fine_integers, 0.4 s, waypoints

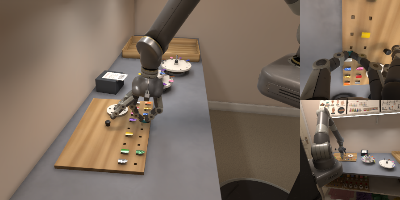R 452 383 71, 6 6 -100, 73 68 9, 3, tips 0 -15 176, 30 114 166, 0 11 178, -30 113 167. Base. Camera -113 880 580, 63 -59 -50, -67 -74 2
45176,38254,7128,12372,28501,1289,313,0,-1535,17595,3034,11383,16565,0,1109,17815,-3034,11323,16662,0,0,0

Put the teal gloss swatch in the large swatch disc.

48945,29834,11338,12379,28513,1249,0,0,-1001,17407,3034,10473,17129,0,360,17516,-3034,10898,16940,0,1,-6
